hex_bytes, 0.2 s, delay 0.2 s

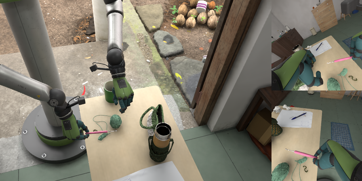R -181 916 573, 42 84 34, 5 36 -93, 0, tips 15 38 124, 16 55 125, 7 45 63, -10 43 56, -22 42 51. L -44 837 651, -6 97 -23, -42 18 89, 22, tips 17 -21 107, 17 -73 108, 6 -43 74, -9 -40 66, -22 -39 60. Camera 1002, 3 74 67, 100 -4 0

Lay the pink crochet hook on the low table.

76881982D77F8AF987FFF80080080080080080080080080080080080080080080073A84F74173F74773DC52800800800800800800800800800800800800800800800
